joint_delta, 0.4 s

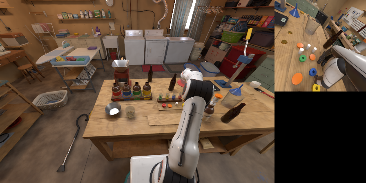R joints 26 45 69 -64 89 83, 608 -421 93, 0 1 -100, -54 -84 -1, 50, tips 21 31 176, 34 102 178, 9 102 178, -14 57 94, -31 56 85. Torso joints 573. Base. Camera 26 150 748, 75 -4 -66, -5 -100 0

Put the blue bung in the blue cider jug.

R500508508500483519501t500500500i500501500m500500500r500500500l500500500 B500500500
